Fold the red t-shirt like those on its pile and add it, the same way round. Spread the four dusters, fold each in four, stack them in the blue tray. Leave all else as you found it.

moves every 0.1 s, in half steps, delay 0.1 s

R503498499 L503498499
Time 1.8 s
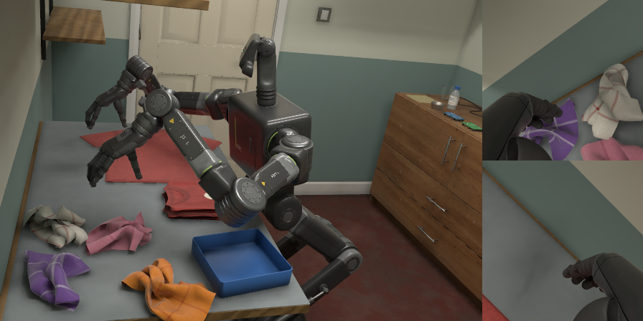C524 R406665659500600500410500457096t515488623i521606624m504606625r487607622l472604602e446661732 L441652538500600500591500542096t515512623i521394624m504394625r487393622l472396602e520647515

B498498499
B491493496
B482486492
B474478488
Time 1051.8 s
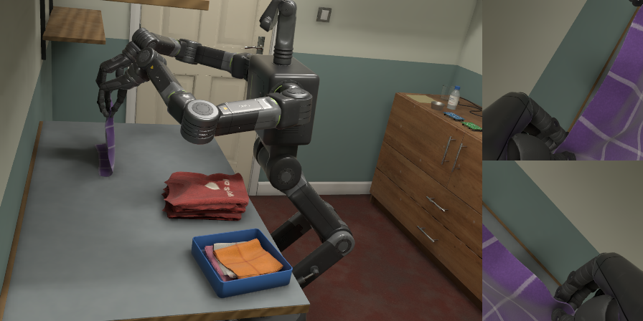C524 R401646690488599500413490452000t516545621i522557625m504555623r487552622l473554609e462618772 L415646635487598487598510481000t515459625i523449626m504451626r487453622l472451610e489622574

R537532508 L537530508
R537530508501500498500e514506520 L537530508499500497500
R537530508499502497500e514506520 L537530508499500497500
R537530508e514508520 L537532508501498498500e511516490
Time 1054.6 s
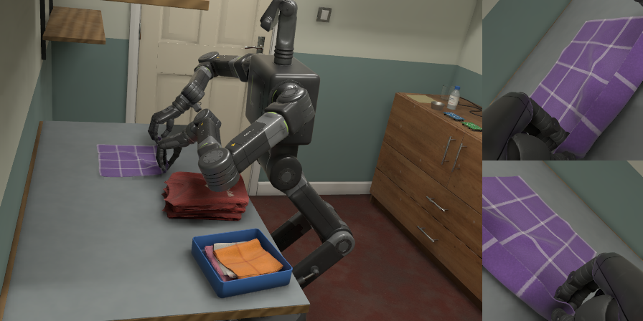C524 R448692702489599495412488454000t516545621i522557625m504555623r487552622l473554609e485634793 L462692647487599495598512487000t515459625i523449626m504451626r487453622l472451610e506653567

R517518503498500503500 L517516503502498504500
R511510502 L513512501
hold
hold
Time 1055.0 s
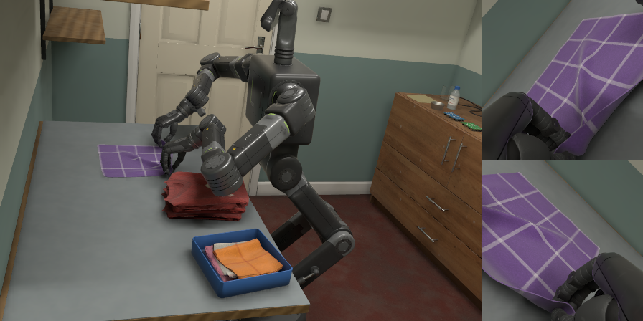C524 R450694702487599494412486454000t516545621i522557625m504555623r487552622l473554609e487635794 L464694647485599496598514488000t515459625i522449626m504451627r487453622l472451610e508655567

R501498498
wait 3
R499500497 L498500499
L497500498
hold
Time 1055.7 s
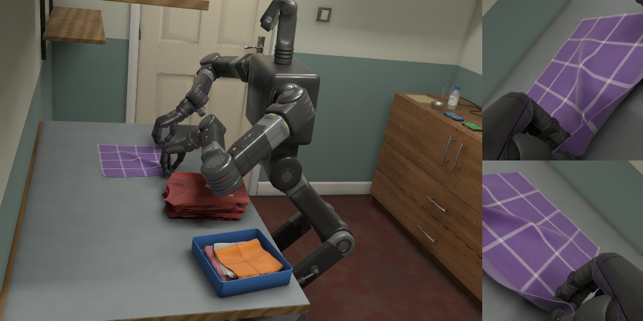C524 R450694702488599494412486454000t516545621i522557625m504555623r487552622l473554609e487635794 L464694647485599496598514488000t515459625i522449626m504451627r487453622l472451610e508655567

hold
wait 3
R501498503 L504500500501500498500
R500498504500498500500 L510500503e495496501
R501498505e503488506 L512498507499502497500
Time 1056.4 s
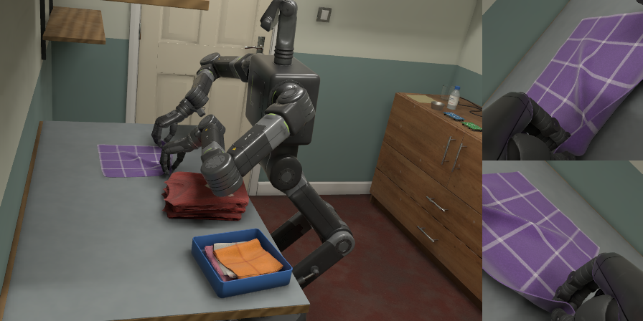C524 R450694703488599494412486454000t516545621i522557625m504555623r487552622l473554609e487635794 L464694647486599497598513488000t515459625i522449626m504451627r487453622l472451610e508655567

R501500505 L511498509500502496500
R500500507500498500500 L513500510500502496500
R500500507 L514500508500500496500
R501498505 L512500507
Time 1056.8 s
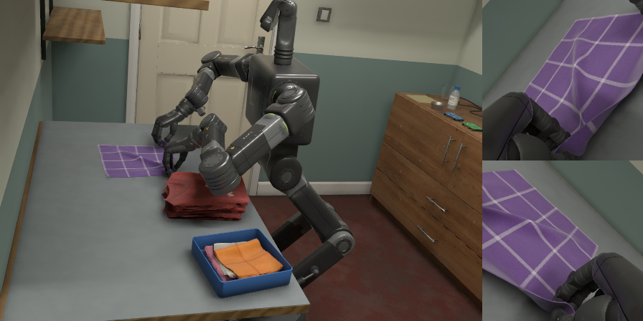C524 R449695705488599493413486452000t516545621i522557625m504555623r487552622l473554609e489632796 L467695650489599496599510487000t515459625i522449626m504451627r487453622l472451610e506655569

R502498504 L509498505499502497500
L505498503499502497500
hold
L501500498
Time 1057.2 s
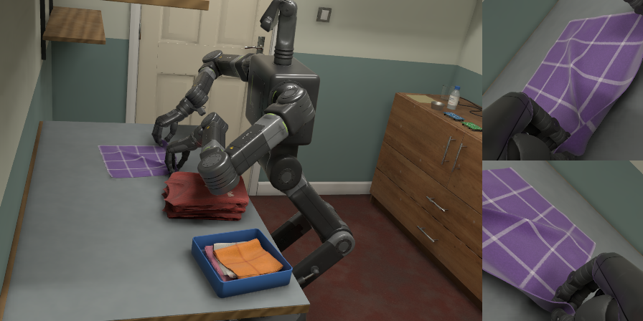C524 R450695705488599493413486452000t516545621i522557625m504555623r487552622l473554609e489632796 L468695651491599496599509486000t515459625i522449626m504451627r487453622l472451610e506655570

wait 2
R498486499501500498500 L497486498
R495474497504500498500 L489472498498500499500
R490464497505500496500 L485462498
R489460496505500496500 L483462497497502498500
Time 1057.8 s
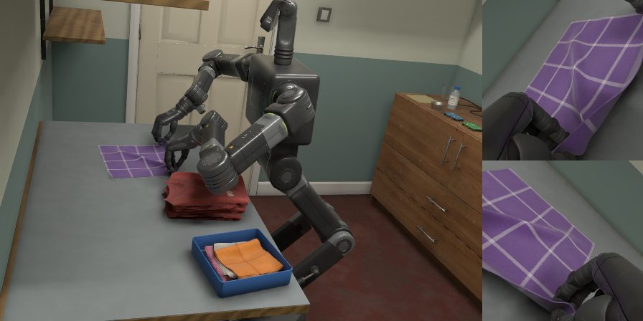C524 R449692705489599494413487452000t516545621i522557625m504555623r487552622l473554609e489631796 L467692650491599496599509486000t515459625i522449626m504451627r487453622l472451610e504654570

R486456496506502494500 L481460496496502500500
R486454496 L479458497496502500500
R483454497504500498500 L475454499496502500500e474466508
R480452498503500499500 L474452501e474464508
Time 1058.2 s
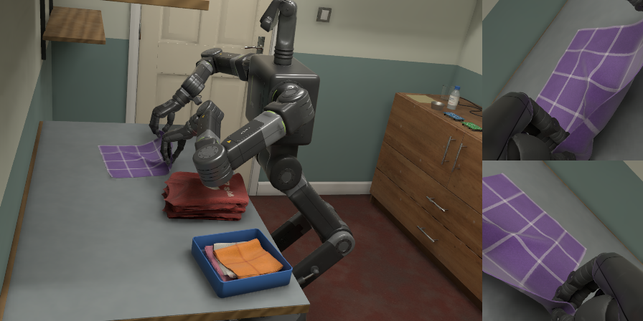C524 R446683705492600498412492453000t516545621i522557625m504555623r487552622l473554609e486628795 L462683650491599493599507484000t515459625i522449626m504451627r487453622l472451610e499648572

R478450498 L472450500496500500500
R474448501 L469448498495500501500
R471448502502500501500 L467448501
R468446502 L464446502496502502500
